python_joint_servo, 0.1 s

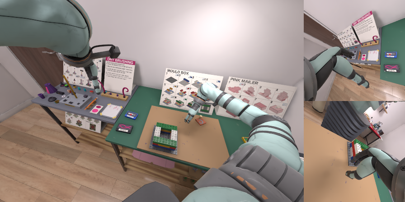R joints 1 76 1 88 152 -116 -65, 318 -474 100, 0 3 -100, -20 98 3, 28, tips 13 19 104, 18 60 105, 3 60 105. L joints 132 37 -92 95 118 -90 113, 475 -44 396, 0 0 -100, -100 0 0, 81, tips 13 10 103, 18 -89 104, 3 -90 105. Torso joints 265. Base. Camera 120 -48 599, 62 -41 -67, -52 -85 5
right.servo_j([0.017, 1.321, 0.017, 1.538, 2.651, -2.028, -1.128])
right.gripper.move(0.028)
right.move_thumb(0.013, 0.019, 0.104)
right.move_index(0.018, 0.060, 0.105)
right.move_middle(0.003, 0.060, 0.105)
left.servo_j([2.312, 0.652, -1.600, 1.651, 2.065, -1.577, 1.966])
left.gripper.move(0.081)
left.move_thumb(0.013, 0.010, 0.103)
left.move_index(0.018, -0.089, 0.104)
left.move_middle(0.003, -0.090, 0.105)
torso.move(0.265)
base.move(0.000, 0.000, 0.000)

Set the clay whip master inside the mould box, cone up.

right.servo_j([0.050, 1.327, 0.018, 1.302, 2.670, -2.064, -1.180])
right.gripper.move(0.029)
right.move_thumb(0.013, 0.019, 0.105)
left.servo_j([2.313, 0.652, -1.600, 1.650, 2.066, -1.578, 1.965])
